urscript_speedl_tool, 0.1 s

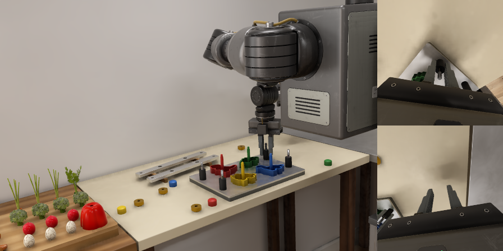R 380 415 1588, 0 100 0, 80 0 60, 34. L 242 464 1382, 0 100 0, 89 0 -46, 20. Base. Camera 1347, -2 24 97, 100 8 0

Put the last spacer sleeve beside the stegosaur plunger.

speedl(in_tool([0.000, 0.000, 0.000, 0.00, 0.00, 0.00]), a=5) # right
rq_move(177) # right
speedl(in_tool([-0.003, -0.003, 0.002, 0.00, 0.00, 0.00]), a=5) # left
rq_move(175) # left
set_base([0.000, 0.000, 0.00])
